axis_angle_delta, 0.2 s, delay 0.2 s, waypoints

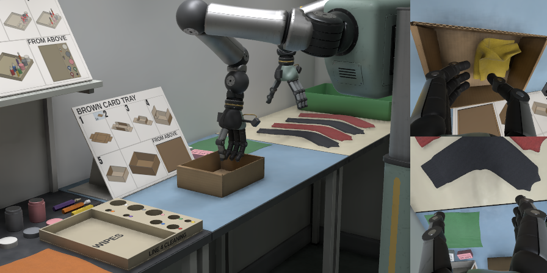R 582 -225 155, 0 0 -100, -99 -17 0, 126, tips 0 -76 145, 23 75 146, 0 74 146, -23 75 146. L 380 288 85, -5 22 -97, -18 96 22, 32, tips 0 25 145, 23 -24 147, 0 -24 147, -23 -24 147. Base. Camera -1010 1658 646, 71 -65 -25, -68 -74 -1

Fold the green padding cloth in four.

right position: 0.0 0.0 0.0; rotation: -0.14 0.98 0.13 0.8; thumb: 0.0 0.1 0.0; index: 0.0 0.0 0.0; middle: 0.0 0.0 0.0; ring: 0.0 0.0 0.0
left position: 0.0 -0.4 2.4; rotation: -0.99 -0.12 0.00 3.9; gripper: 3.2; thumb: 0.0 0.0 0.0; index: 0.0 0.0 0.0; middle: 0.0 0.0 0.0; ring: 0.0 0.0 0.0
base: 0.0 0.1 0.0
